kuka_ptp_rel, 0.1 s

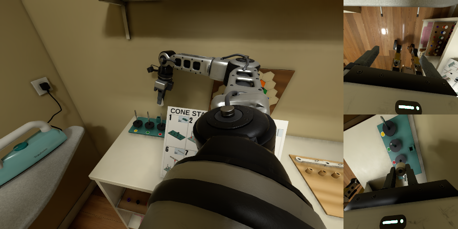R joints 71 95 -70 84 -85 80 -17, 367 -590 209, 21 2 -98, 10 -99 0, 26. L joints 134 42 -115 121 121 -81 69, 340 147 309, 0 0 -100, 0 -100 0, 110. Torso joints 465. Base. Head -66 35. Camera 76 -80 535, 33 -74 -58, -91 -41 0

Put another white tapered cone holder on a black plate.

R: PTP_REL {A1 -0.92, A2 0.39, A3 -0.92, A4 1.09, A5 0.22, A6 -1.87, A7 0.60}
R: GRIP(0.2)
SET_base({forward 0.3, left -0.1, turn_left 0.01})
